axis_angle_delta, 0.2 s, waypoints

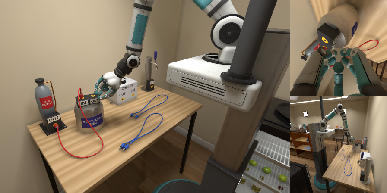R 521 295 230, 41 53 -74, -73 68 9, 22, tips 0 -20 147, 20 -6 146, 10 13 146, 12 -17 93, -15 -5 147. Base. Camera -162 668 606, 61 -65 -45, -71 -70 5

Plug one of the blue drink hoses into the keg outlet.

position: -1.5 -0.7 -1.1; rotation: -0.38 -0.39 0.84 13.7; gripper: 2.2; thumb: 0.0 0.0 0.0; index: 0.0 0.0 0.0; middle: 0.0 0.0 0.0; ring: 0.0 0.0 0.1; little: 0.0 0.0 -0.1
base: 0.0 0.0 0.0
